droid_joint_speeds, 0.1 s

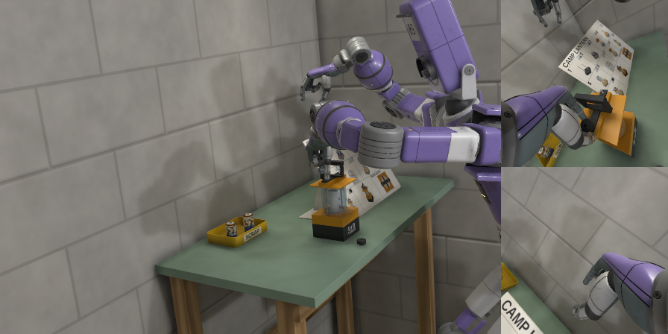R joints 114 79 -36 119 -115 98 -136, 465 -394 381, 32 -11 -94, 89 -30 34, 28, tips 16 17 124, 15 77 126, 6 44 74, -10 40 66. L joints 128 25 -85 101 100 -59 -1, 468 -79 199, 0 0 -100, -21 98 0, 14, tips 16 -27 124, 15 -67 125, 7 -44 68, -10 -40 60. Torso joints 388. Base. Camera 588 1597 643, 5 -97 -23, -99 -3 -11

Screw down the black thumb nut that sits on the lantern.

[0.00, 0.00, 0.00, 0.00, 0.00, 0.00, 0.00, 0.71, 0.000, 0.000, 0.000, 0.000, 0.000, 0.000, 0.000, 0.000, 0.000, 0.000, 0.000, 0.000, 0.00, 0.00, 0.00, 0.00, 0.00, 0.00, 0.00, 0.82, 0.000, 0.000, 0.000, 0.000, 0.000, 0.000, 0.000, 0.000, 0.019, 0.000, 0.000, 0.019, 0.000, 0.000, 0.000, 0.00]
